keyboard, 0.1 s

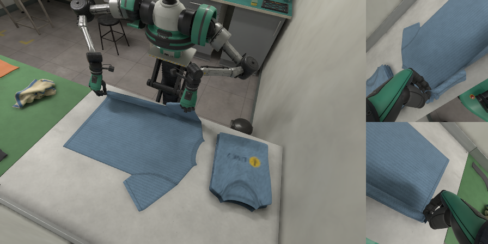R -421 781 765, 13 93 33, -35 36 -87, 0, tips 12 51 119, 18 54 125, 3 57 125, -12 51 122, -28 53 109. L 72 697 615, 16 91 39, 33 -42 84, 0, tips 13 -45 122, 18 -57 126, 3 -56 125, -12 -51 122, -28 -53 110. Base. Camera 856, 6 81 58, 100 -7 0

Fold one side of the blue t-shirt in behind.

R> a1 f1 s3 L> a3 f1 s8
